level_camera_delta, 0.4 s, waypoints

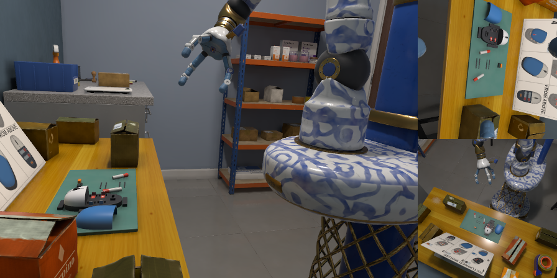R -28 19 759, -39 73 -56, -91 -39 13, 127, tips 0 -72 147, 62 35 147, -62 36 147. Base. Camera 312, 1 23 97, 100 -6 0

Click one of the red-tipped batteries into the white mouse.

R422580473529501482475t500510500i486492500m514492500 B500500500
